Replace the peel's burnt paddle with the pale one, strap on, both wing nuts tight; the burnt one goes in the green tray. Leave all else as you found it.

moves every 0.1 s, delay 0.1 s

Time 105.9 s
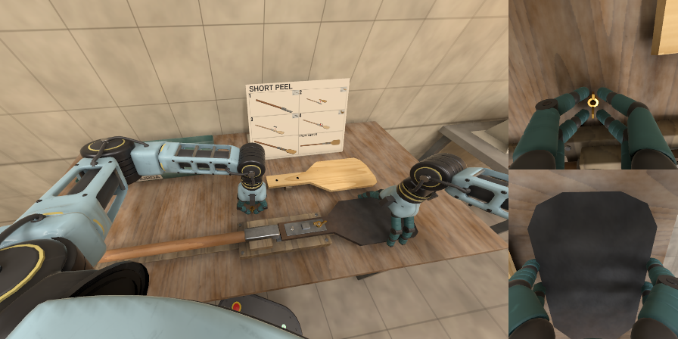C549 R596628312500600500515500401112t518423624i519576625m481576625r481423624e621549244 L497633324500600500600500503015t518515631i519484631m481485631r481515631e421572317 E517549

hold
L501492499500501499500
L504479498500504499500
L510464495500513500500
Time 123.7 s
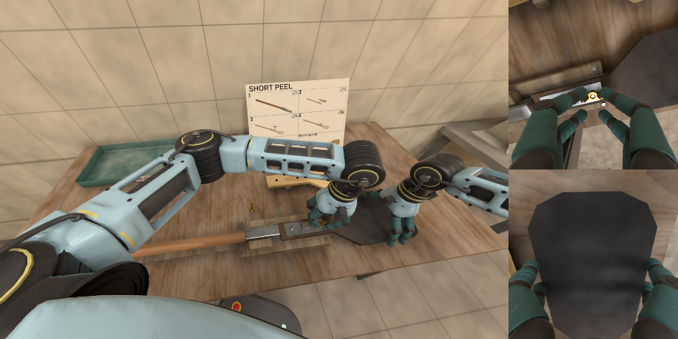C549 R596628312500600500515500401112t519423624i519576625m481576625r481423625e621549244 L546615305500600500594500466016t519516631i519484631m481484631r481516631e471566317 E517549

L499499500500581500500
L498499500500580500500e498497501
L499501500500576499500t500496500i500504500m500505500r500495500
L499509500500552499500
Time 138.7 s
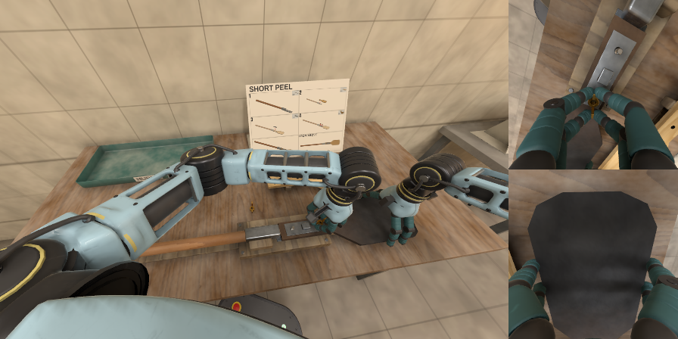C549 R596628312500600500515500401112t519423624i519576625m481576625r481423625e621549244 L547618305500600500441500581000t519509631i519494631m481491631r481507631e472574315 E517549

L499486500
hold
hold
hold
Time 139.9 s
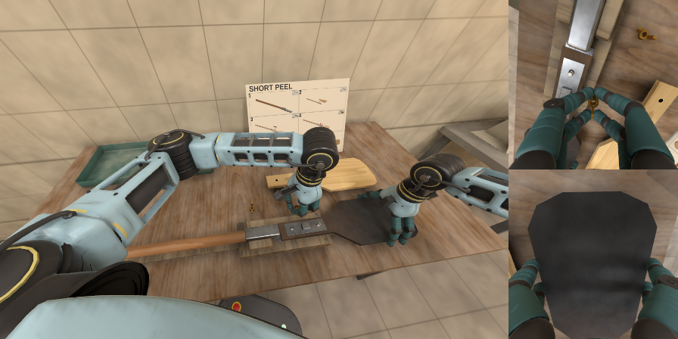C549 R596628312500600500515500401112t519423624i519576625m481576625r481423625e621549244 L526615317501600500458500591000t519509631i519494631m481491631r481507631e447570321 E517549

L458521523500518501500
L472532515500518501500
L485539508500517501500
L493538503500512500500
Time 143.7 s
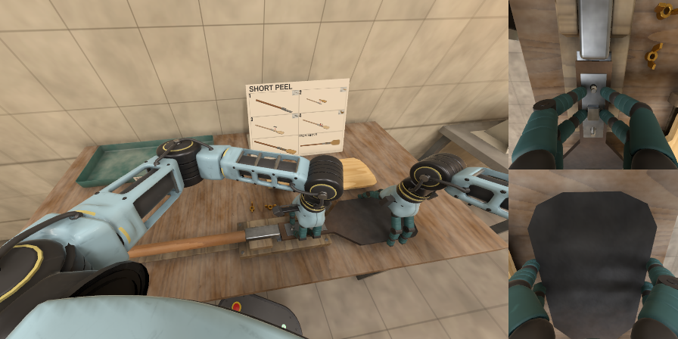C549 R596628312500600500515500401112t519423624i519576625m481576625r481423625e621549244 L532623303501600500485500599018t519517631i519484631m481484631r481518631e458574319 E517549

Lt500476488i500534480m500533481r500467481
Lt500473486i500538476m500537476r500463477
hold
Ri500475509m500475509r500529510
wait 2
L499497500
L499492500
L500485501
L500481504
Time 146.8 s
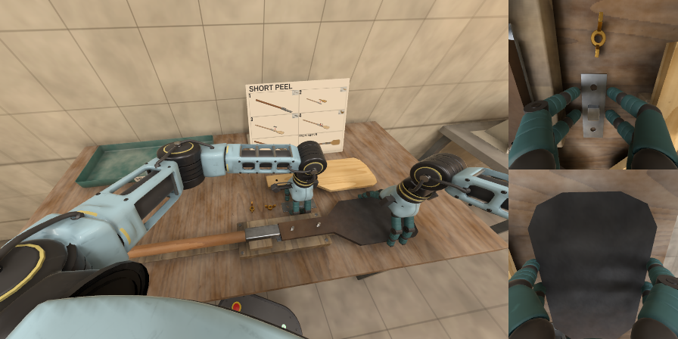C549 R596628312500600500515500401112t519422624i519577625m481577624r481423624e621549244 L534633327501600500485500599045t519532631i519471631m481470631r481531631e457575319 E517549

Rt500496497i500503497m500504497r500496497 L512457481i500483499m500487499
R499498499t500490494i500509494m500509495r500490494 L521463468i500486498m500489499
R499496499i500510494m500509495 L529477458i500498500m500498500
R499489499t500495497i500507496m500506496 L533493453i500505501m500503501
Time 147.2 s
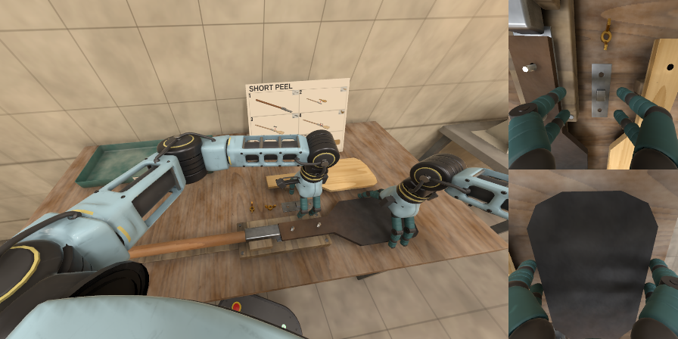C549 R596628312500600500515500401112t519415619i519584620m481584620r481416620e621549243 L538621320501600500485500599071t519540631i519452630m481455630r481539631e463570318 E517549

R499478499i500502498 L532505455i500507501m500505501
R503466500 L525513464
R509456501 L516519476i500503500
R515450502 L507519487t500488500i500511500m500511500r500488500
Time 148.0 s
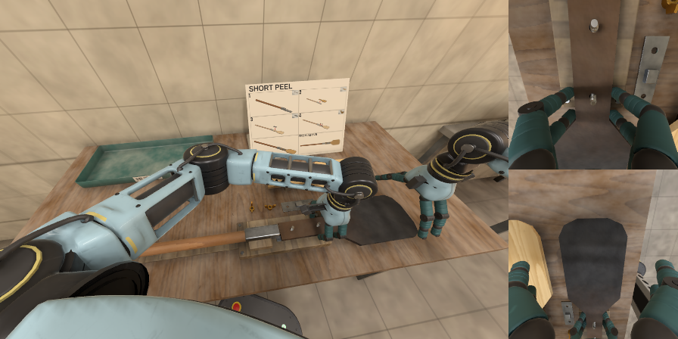C549 R602605313500600500515500401112t519413618i519587618m481588618r481412618e621543239 L549626305500600500485500599047t519531631i519469631m481468631r481531631e473573314 E517549

Lt500475492i500535487m500536486r500463486
L499501499r500464486
Lt500478493i500533488m500533488r500466487
L499499499t500480494i500530490m500531489r500469489
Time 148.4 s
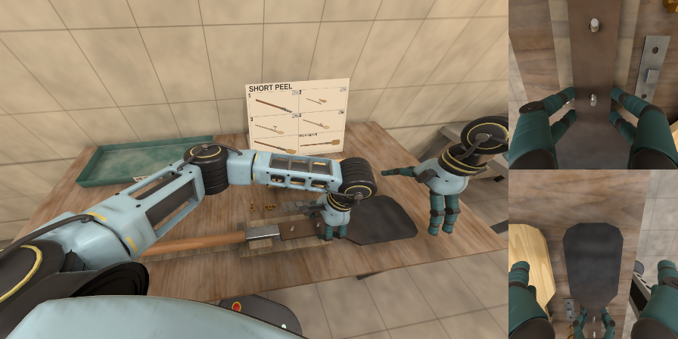C549 R603604313500600500515500401112t519413618i519588618m481588618r481412618e621543239 L550627306501600500485500599044t519529630i519470631m481470631r481529631e473574314 E517549

L499493499t500481495m500530490r500470490
L499485499i500529491m500529490r500471490
L499477499t500482495i500528491
L497473499r500472490
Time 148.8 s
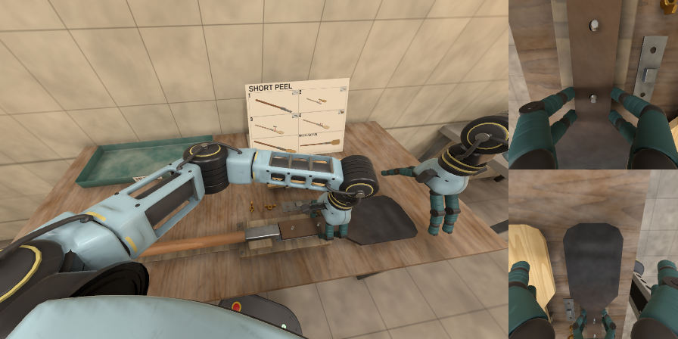C549 R604599312500600500514500401112t519413618i519588618m481588618r481412618e622538237 L550618304500600500485500599044t519529630i519469631m481469631r481529631e474567313 E517549

L487472501
L474474503
L454480508
L438487510
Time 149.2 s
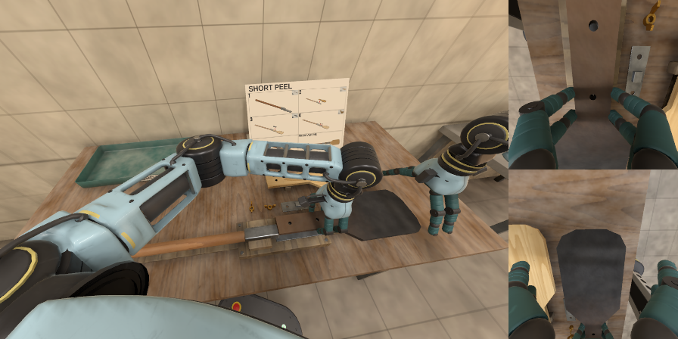C549 R603599312500600500514500401112t519413618i519588618m481588618r481412618e621538237 L544610305500600500485500599044t519529630i519469631m481469631r481529631e468564317 E517549

L426493512500500500500m500528491
L420496513
L416497513
L413498513
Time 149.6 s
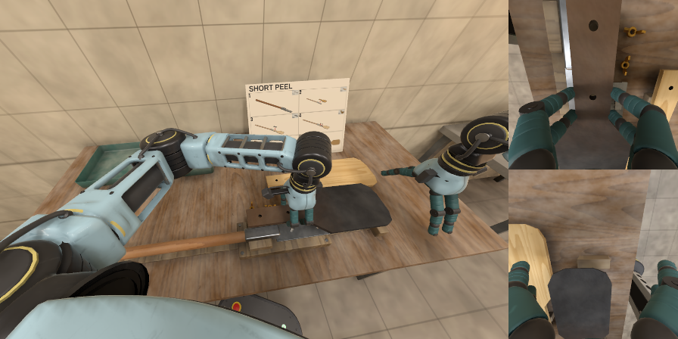C549 R603604313500600500515500401112t519413618i519588618m481588618r481412618e621543238 L519613310501600500485500599044t519529630i519469631m481469631r481529631e444570321 E517549

L409499513
L405499513
L403500512
L402500512500499501500
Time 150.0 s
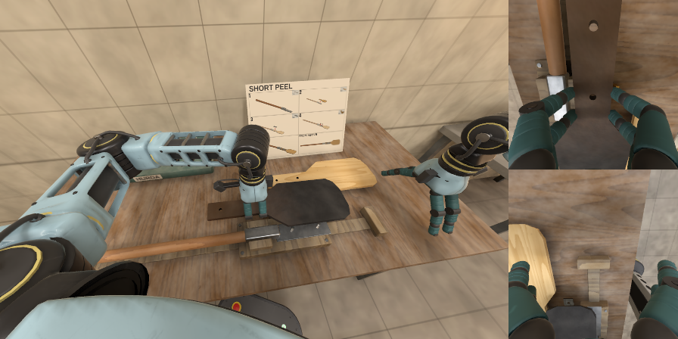C549 R603604313500600500515500401112t519413618i519588618m481588618r481412618e622543238 L490613315501600500485500599044t519529630i519469631m481469631r481529631e414569315 E517549

L402500512
L402499512
L402499513
L402499512
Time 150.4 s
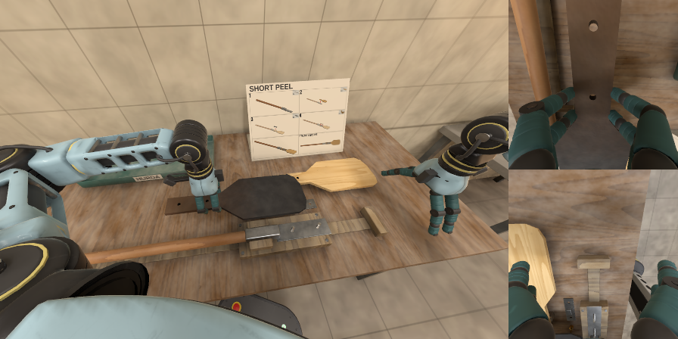C549 R603604313500600500515500401112t519413618i519588618m481588618r481412618e622543239 L460614319501600500484500599044t519529630i519469631m481469631r481529631e387561293 E517549

L402499512
L402498513
L402498513e484476433
L403498513
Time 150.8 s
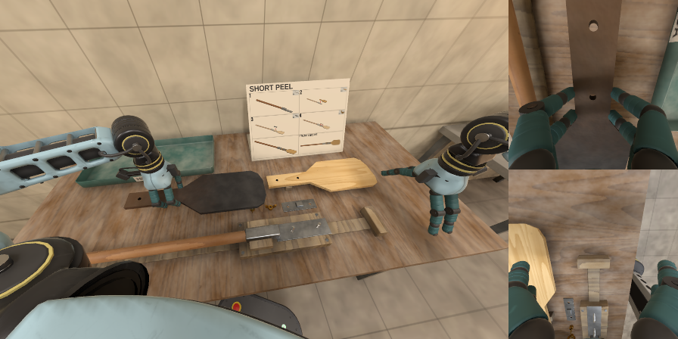C549 R603603313500600500515500401112t519413618i519588618m481588618r481412618e622543239 L429614324501600500484501599044t519529630i519469631m481469631r481529631e377551268 E517549

L405499516
L410500521
L423501536
L437503551
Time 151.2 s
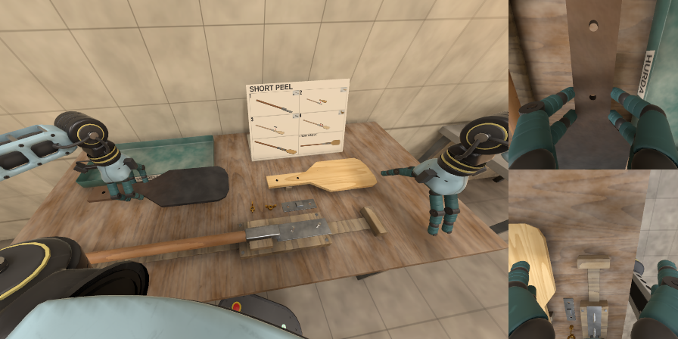C549 R603604313500600500515500401112t519413618i519588618m481588618r481412618e622543239 L400614331501600499484501599044t519529630i519469631m481469631r481529631e376548259 E517549

L450504566501499501500
L458505575
L463505578
L467506576
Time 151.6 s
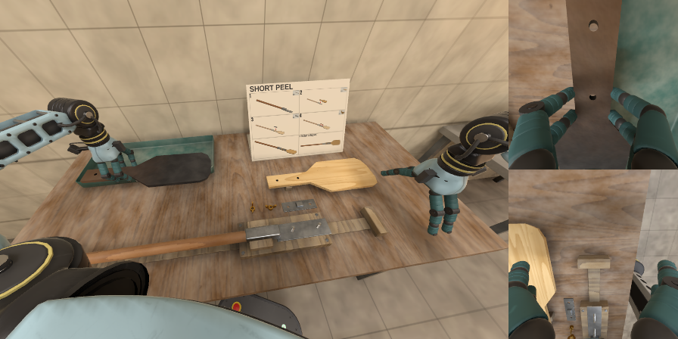C549 R603604314500600500515500401112t519413618i519588618m481588618r481412618e622543239 L383616357501600499484501599044t519529630i519469631m481469631r481529631e380555277 E517549

L472507567
L478508554
L487506535
hold
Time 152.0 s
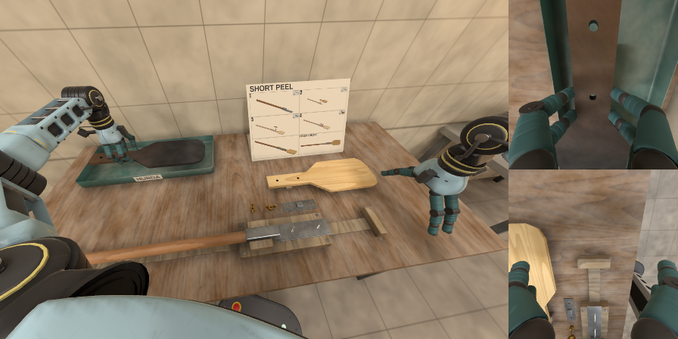C549 R603604313500600500515500401112t519413618i519588618m481588618r481412618e622543238 L376618372501600499483501599044t519529630i519469631m481469631r481529631e391562297 E517549

hold
hold
hold
hold
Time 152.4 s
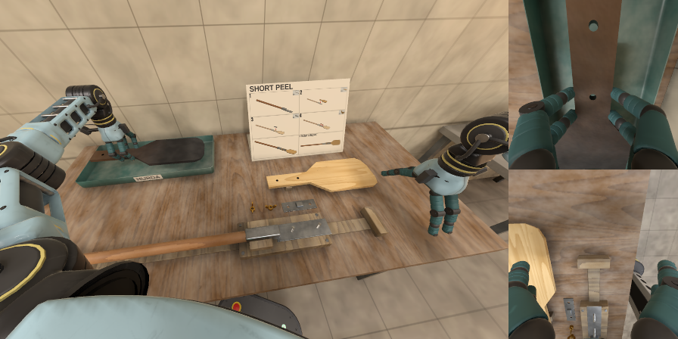C549 R603604313500600500515500401112t519413618i519588618m481588618r481412618e622543238 L375618374500600500483500599044t519529630i519469631m481469631r481529631e393562299 E517549

L501510499
L501520499
L501527498
L502528499
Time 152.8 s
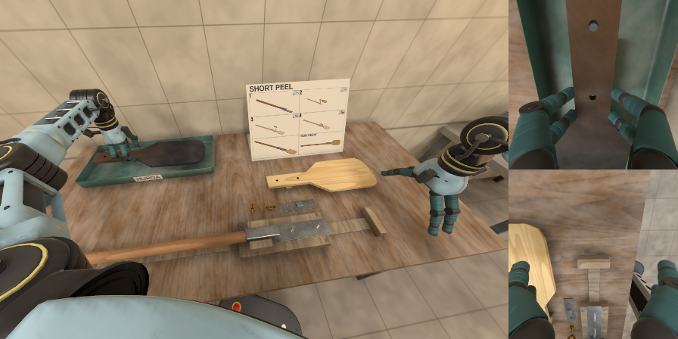C549 R603604313500600500515500401112t519413618i519588618m481588618r481412618e622543238 L375625374499600500483500599044t519529630i519469631m481469631r481529631e393564299 E517549

L502524499501499499500
L501520498
L501516498
L501513498500500499500t500487497i500521494m500522494r500479494
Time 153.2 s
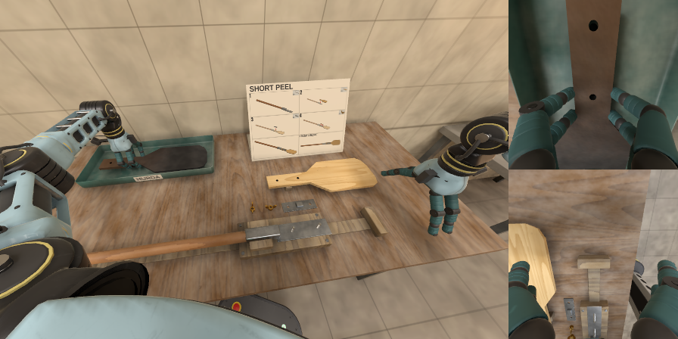C549 R603604313500600500515500401112t519413618i519588618m481588618r481412618e622543238 L376632374500600500483500598044t519529630i519469631m481469631r481529631e394566300 E517549

L501509498t500496500i500507499m500508499r500493499
L501505499t500501500i500499500m500499500r500501500
Lt500503500i500497500m500497500r500503500
Lt500505500i500495500m500495500r500505500
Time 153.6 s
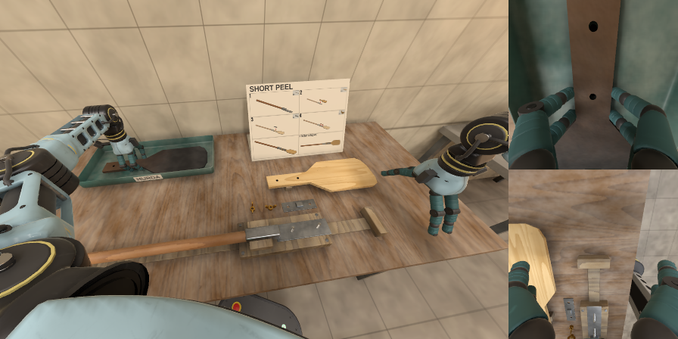C549 R603604313500600500515500401112t519413618i519588618m481588618r481412618e622543239 L376634374501600500483500598048t519532630i519467631m481467631r481531631e395567301 E517549

L500501499t500509500i500491500m500491500r500510500
Li500490500m500490500r500511500
Lt500507500i500491500m500491500r500510500
Lt500504501i500493500m500493500r500507500
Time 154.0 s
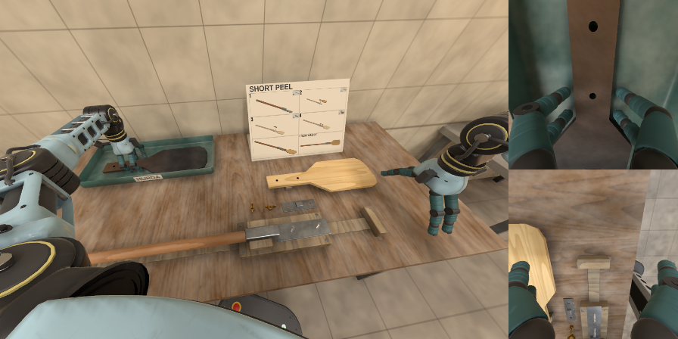C549 R603604313500600500515500401112t519413618i519588618m481588618r481412618e622543239 L376634374501600500483500598065t519540630i519459631m481459631r481541631e395567301 E517549

L500496499m500496500
L500487499t499502501i500499500m500499500r500500501
L500474499t499501500i500503500m500503500r500497500
L500460498t500498500i500504500m500504500r500496500
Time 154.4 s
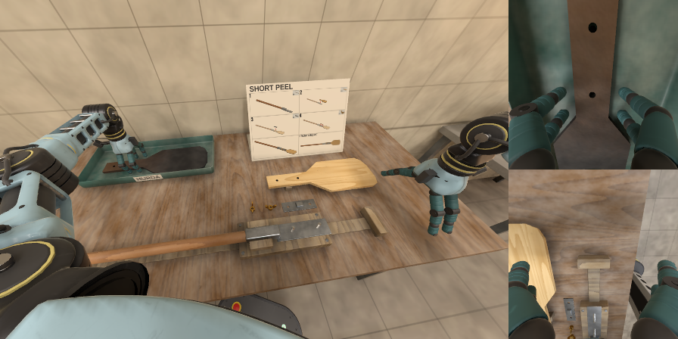C549 R603604313500600500515500401112t519413618i519588618m481588618r481412618e622543239 L376629374500600500483500598070t518543631i519457631m481457631r481543631e394566300 E517549

L507454496500504500500i500504500
L518454491500509500500r500498500
L537461484500520500500t500499500
L558470476500534500500m500501500
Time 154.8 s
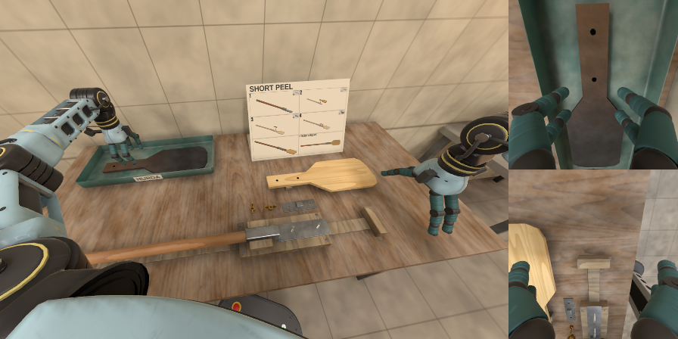C549 R603604313500600500515500401112t519413618i519588618m481588618r481412618e622543239 L381617373500600501491499600065t519541631i519459631m481459631r481541631e390562296 E517549

L575479469500545500500
L586485464499552500500
L591488462499554499500
L593489461498555499500
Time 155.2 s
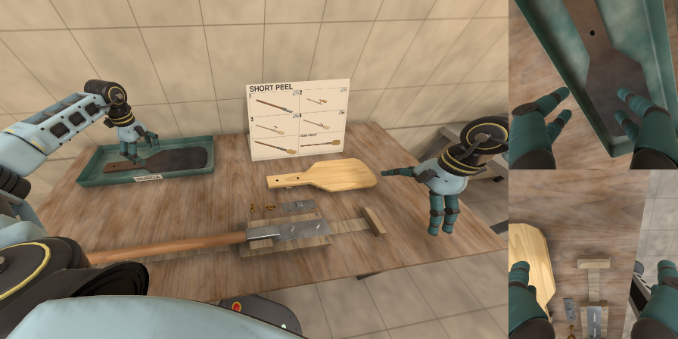C549 R603604313500600500515500401112t519413618i519588618m481588618r481412618e622543239 L406611363499600501542499591065t519541631i519460631m481460631r481540631e385559289 E517549

L593489461499555499500e504500508
L593489461499556499500e510501516
L594490464499556499500
L595492470498556499500
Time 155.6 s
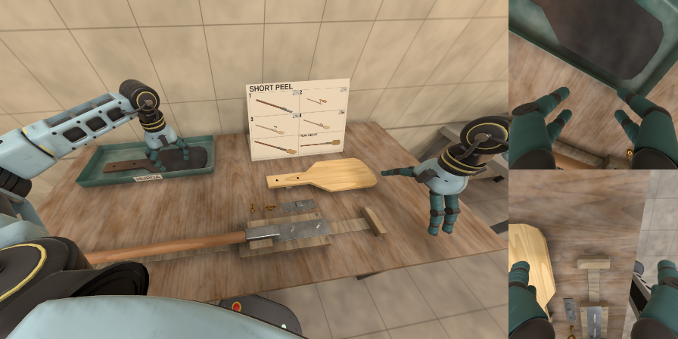C549 R603604313500600500515500401112t519413618i519588618m481588618r481412618e622543239 L435607352499600501587500550065t519540631i519460631m481460631r481540631e387559292 E517549

L596495478498555499500
L597498488499555499500
L599501495499555499500
L600502499500555499500e572508548
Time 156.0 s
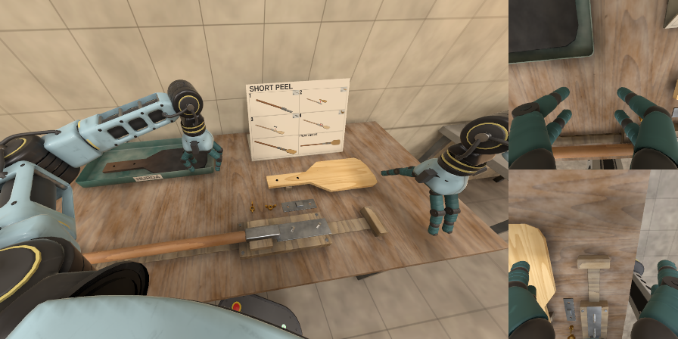C549 R603604313500600500515500401112t519413618i519588618m481588618r481412618e622543239 L470606348499600500599501484065t519540631i519460631m481460631r481540631e402563308 E517549

L601502501500555499500e579503542
L601502501500556499500
L601502502501556499500
L600502502501556499500
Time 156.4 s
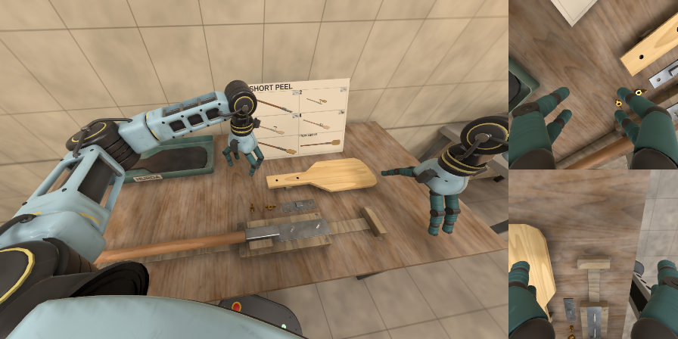C549 R603604313500600500515500401112t519413618i519588618m481588618r481412618e622543238 L498607349499600499576500435065t519540631i519460631m481460631r481540631e428564321 E517549

L598502502501555498500
L595503502501554498500
L586503503501545498500
L572503503502529499500
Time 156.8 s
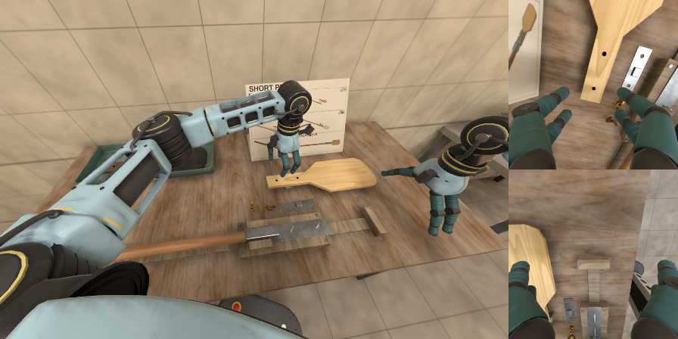C549 R603604313500600500515500401112t519413618i519588618m481588618r481412618e622543238 L531608351499600498523498403065t519540631i519460631m481460631r481540631e458561321 E517549

L552502502
L531502501
L515501501502502498500
hold
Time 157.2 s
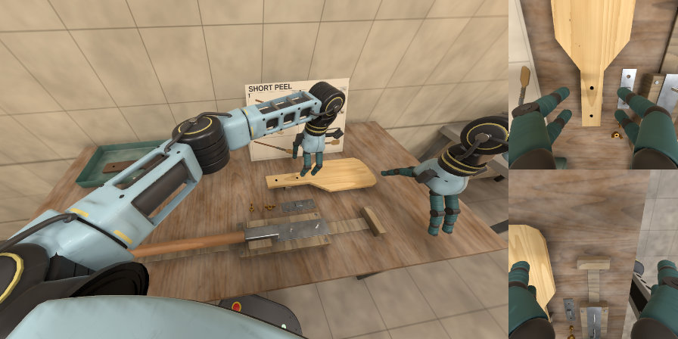C549 R603599311500600500514500401112t519413618i519588618m481588618r481412618e621538237 L542604350499600500515500401065t519540631i519460631m481460631r481540631e474554315 E517549

hold
L500500499
hold
hold
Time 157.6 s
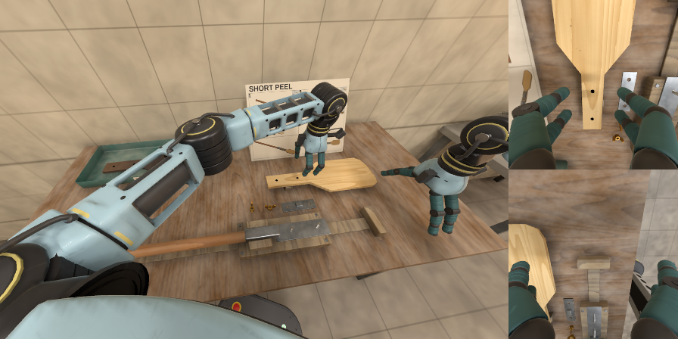C549 R603604313500600500515500401112t519413618i519588618m481588618r481412618e621543238 L542609352500600500515500401065t519540631i519460631m481460631r481540631e474559315 E517549

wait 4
L498499498
hold
hold
hold
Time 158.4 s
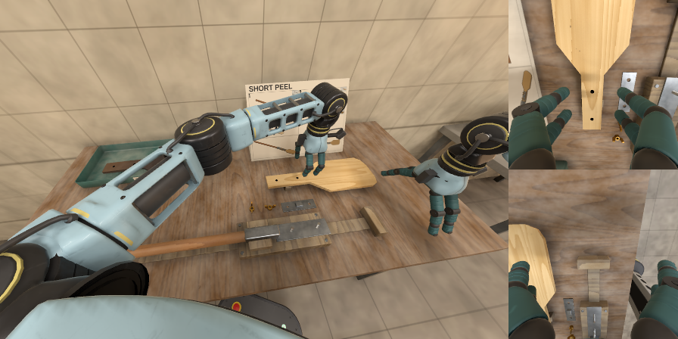C549 R604599311500600500514500401112t519413618i519588618m481588618r481412618e622538237 L543604350500600500515500401065t519540631i519460631m481460631r481540631e475554315 E517549

L497517500
L497533501
L496543501500501500500
L497542500
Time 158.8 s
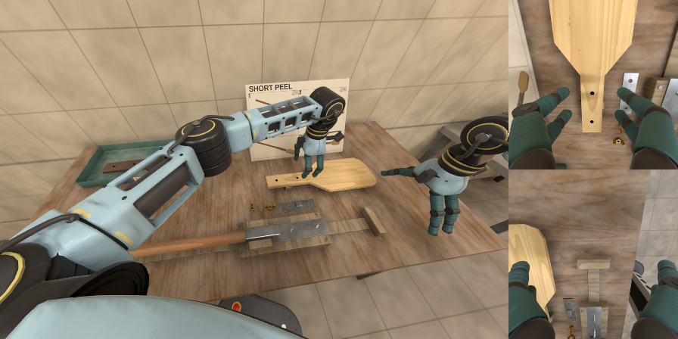C549 R603604313500600500515500401112t519413618i519588618m481588618r481412618e621543239 L542615352500600500516500401065t519540631i519460631m481460631r481540631e474563315 E517549

L497537499
L498531499500500500500t500494500i500506500m500506500r500494500
L498521499t500488500i500512500m500512500r500488500
L498511499t500488500i500512500m500512500r500488500
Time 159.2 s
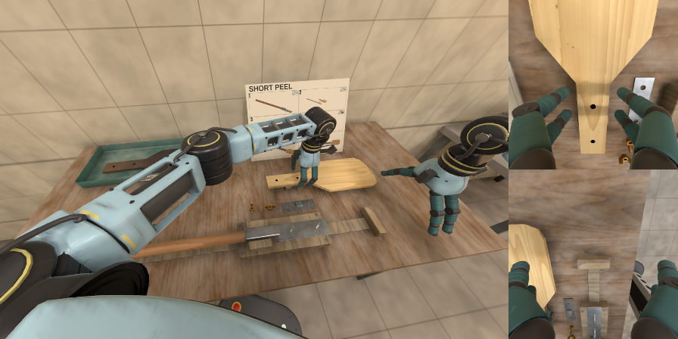C549 R603604313500600500515500401112t519413618i519588618m481588618r481412618e621543238 L542627352500600500515500401059t519537631i519462631m481462631r481538631e475567314 E517549

Lt500496499i500507499m500506499r500494499
Lt500489497i500519496m500519496r500482496
Lt500479493i500532489m500532489r500468489
L499501499t500476492i500537486m500537486r500464486
Lt500478493i500535487m500535487r500466487
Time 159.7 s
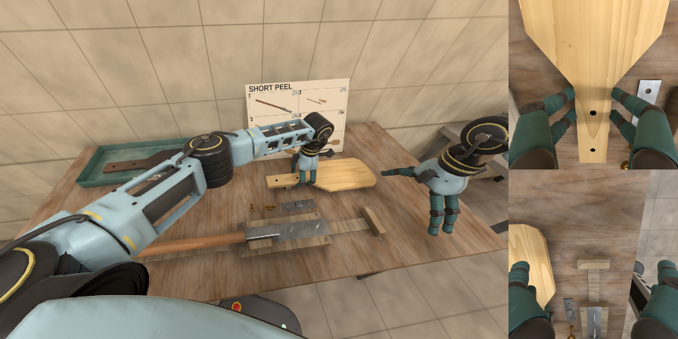C549 R603604313500600500515500401112t519413618i519588618m481588618r481412618e621543239 L542629352500600500515500401044t519530630i519470631m481470631r481530631e475568314 E517549

R499499499 Lt500479494i500533488m500533488r500468488
Lt500481495i500532489m500532489r500469489
Li500531489m500531489r500470490
L498495499t500482495i500530490m500530490r500471490
L498487497
L498479489i500529490m500529490r500472490
